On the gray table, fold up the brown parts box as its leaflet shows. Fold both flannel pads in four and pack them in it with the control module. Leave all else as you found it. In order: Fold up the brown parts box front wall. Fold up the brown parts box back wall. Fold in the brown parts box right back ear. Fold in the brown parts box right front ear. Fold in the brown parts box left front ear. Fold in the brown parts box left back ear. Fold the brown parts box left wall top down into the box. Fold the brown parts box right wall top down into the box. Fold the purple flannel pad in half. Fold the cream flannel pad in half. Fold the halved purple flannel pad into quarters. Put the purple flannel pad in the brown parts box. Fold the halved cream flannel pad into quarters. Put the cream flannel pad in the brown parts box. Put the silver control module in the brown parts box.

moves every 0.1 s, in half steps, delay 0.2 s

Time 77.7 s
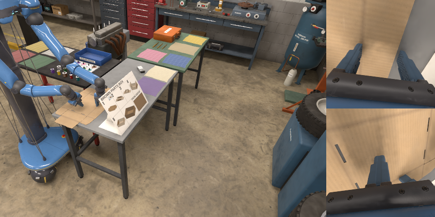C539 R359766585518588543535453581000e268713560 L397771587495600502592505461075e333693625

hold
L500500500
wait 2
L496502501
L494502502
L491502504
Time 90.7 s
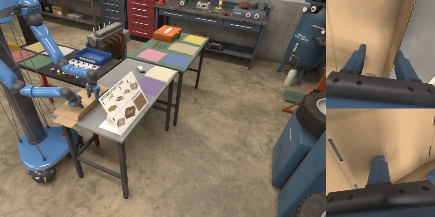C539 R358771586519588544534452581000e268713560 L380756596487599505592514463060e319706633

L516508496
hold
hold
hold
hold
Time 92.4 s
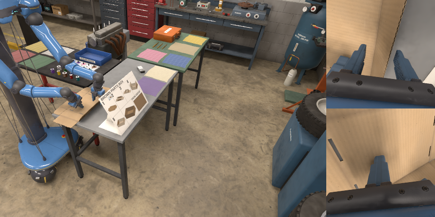C539 R358771586519588544535452581000e268713560 L389762592484599507591517463060e330697628

hold
hold
hold
R502502499
R498490501 L502502499
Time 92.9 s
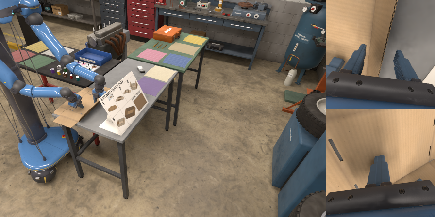C539 R358771586519588544535452581000e268713560 L391764591484599506591517463060e333694626

R476488510 L496494501
R455492518 L489484504
R465504514 L485480506
R485512506 L481482507
R498518501 L483484507
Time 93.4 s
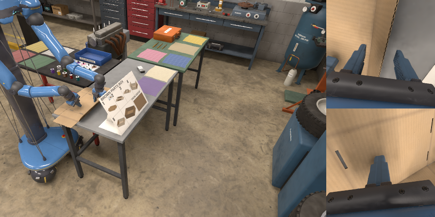C539 R353769588518588543535453581000e263716561 L391763591484599506591517463060e331696627

R503520501 L485488506
L483490507
L478490511499500498500
L473494513497500493500
L467498515496500491500
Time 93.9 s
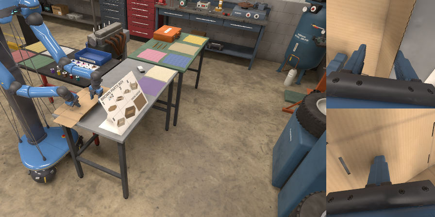C539 R352771588519588543535453581000e261716561 L385758593485599506591516463060e326700630

L467500515498500494500
L470502512
L474506510
L474510510
L474514510
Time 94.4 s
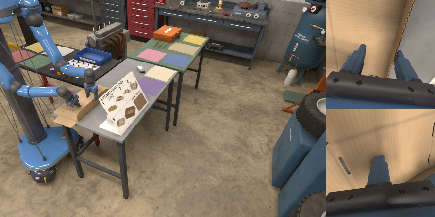C539 R352771588519588543535453581000e261716561 L376757597491600504592510463060e315709635

L477518512
L478520511
L480522510
L483524507
L487526505
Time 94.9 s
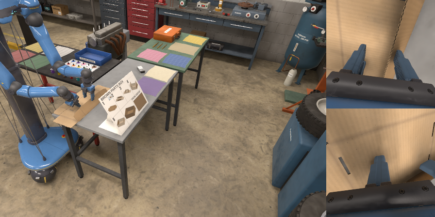C539 R352771588519588543535453581000e261716561 L370760600491600504592509463060e308713639

L490528506
L488532507
L488538507
L488542507
L488544507
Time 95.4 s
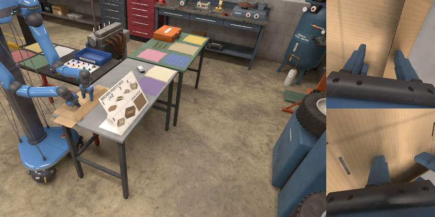C539 R352771588519588543535453581000e261716561 L367763601494600503593507463061e305715641

R503518501 L490546506
hold
L491542506
hold
hold
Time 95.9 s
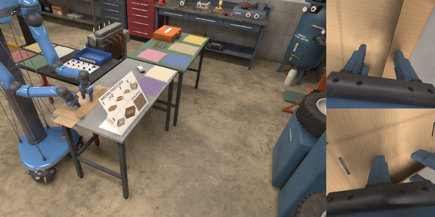C539 R352771588520588543534453581000e261716561 L366764601495600502593505463060e303715642

hold
hold
hold
hold
hold
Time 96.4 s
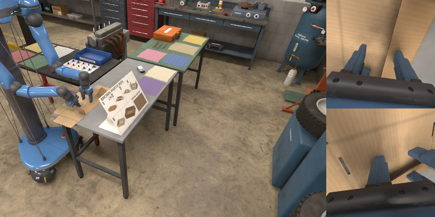C539 R352771588519588543535453581000e261716561 L365766601493600503593507463059e303716642

hold
hold
L504508500
L508494499
L514486497
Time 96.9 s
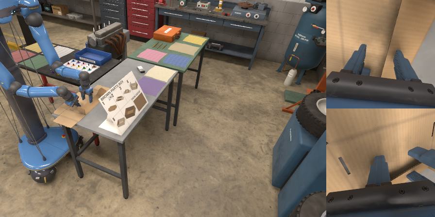C539 R352771588519588543535453581000e261716561 L365766601493600503593508463060e303715642

L519480493
L520480492
L523482493
L527484491
L530486490
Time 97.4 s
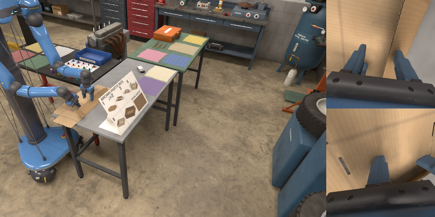C539 R352771588519588543535453581000e261716561 L368761600491600504592510463060e307714640

L532488489
L532492487
L533496487
L534500488
L532506489
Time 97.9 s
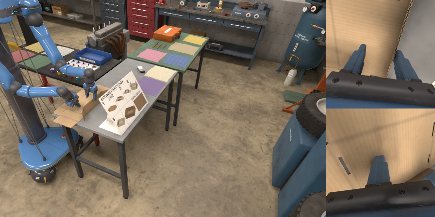C539 R352771588519588543535453581000e261716561 L376757597490599504592511463060e314710636

L528508489
L519506493
hold
L504502500
hold
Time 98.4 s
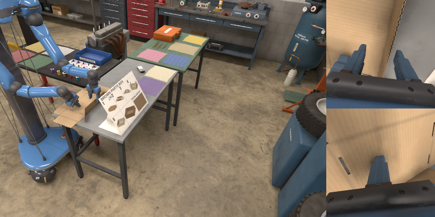C539 R352771588519588543535453581000e261716561 L382758594490599504592511463060e320706633

L503496501
L499470503
L489444504499500498500
L468444513496500489500
L448464521493500481500
L439492525492500480500
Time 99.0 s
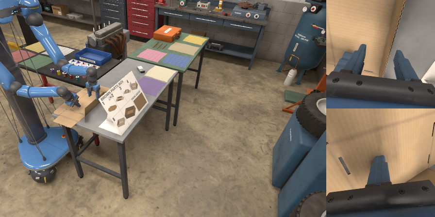C539 R352771588519588543535453581000e261716561 L382753595491600504592510463060e319706633

L439512525493500481500
L441522526493500481500
R503514501 L442522523493500481500
R503502501 L442522523493500481500
R506488500 L441522524493500481500
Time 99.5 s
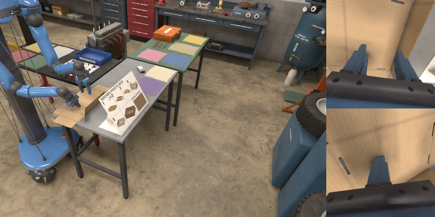C539 R352771588519588543535453581000e261716561 L367747601509600497592491463060e297718645

R525488492500498500500 L437526525493500481500
R545492482 L433532527493500483500
R551496477500496500500 L431536528493500483500
R549500478 L431538526492502486500
R532508487 L439548525493500488500
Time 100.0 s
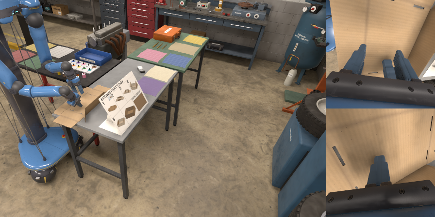C539 R356769587518588543534453581000e267714561 L350754608527596490589471464060e271721663

R511516496 L450556520496500491500
R500520500 L470544512
R500518500 L491528504
R500518500 L502522499500500500500
L504520499
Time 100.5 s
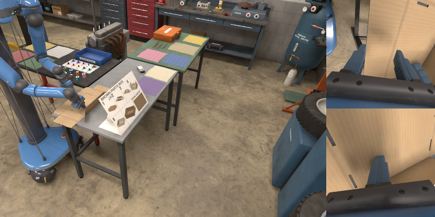C539 R364771584518588544533453582000e275710560 L333767614538591485585459466060e255716680

R498518501 L504514500
R498518501498500501500
hold
hold
hold
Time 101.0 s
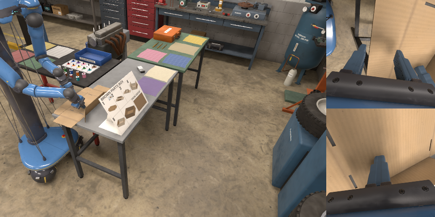C539 R364771584518588544533453582000e275710560 L333771614538591485585459466060e255716680

hold
L504500499
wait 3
L509500496
L517500493
L515500494
L509496496
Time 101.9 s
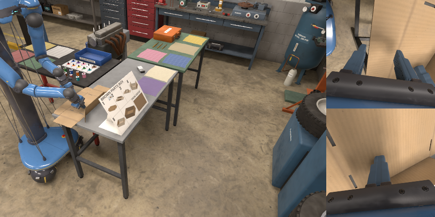C539 R364771584518588544533453582000e274710560 L333770614538591485585459466060e256716680

L509490496
L509488496
L511484496
L511478496
L512476493500500500500
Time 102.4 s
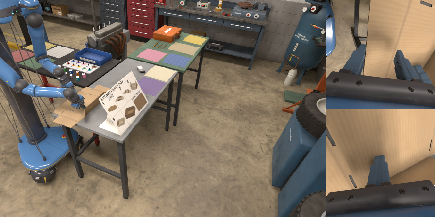C539 R364771583519588544533453582000e274710560 L335769614537592485585460466061e257716678

L514474492501500502500
L518474491500500506500
L522474489501500508500
L527474487502500506500
L529476486502500506500
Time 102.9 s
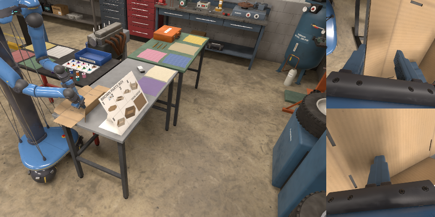C539 R364771583519588543533453582000e274710560 L337763613534593486586463465061e259718675

R494518502 L533480485501500508500
L535484484502498510500
L535488486504498511500
L535492486504500511500
L535496486504500509500
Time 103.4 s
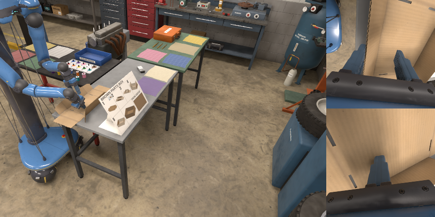C539 R365771583519588543533453582000e274710560 L343757610526596489589472464061e268720666

L533500487504500509500
L532502487503498507500
L532504487503498507500
L532506487502500506500
L532508487501500504500
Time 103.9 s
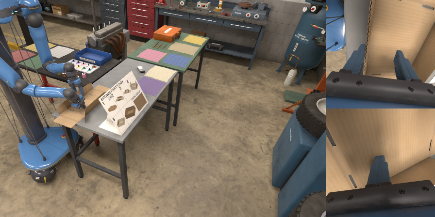C539 R365771583519588544533452582000e274710560 L350756607516598493591482463061e279721656

L530510490501500504500
L527512491
L525514492501498502500
L521516494501498504500
L519516493501500502500
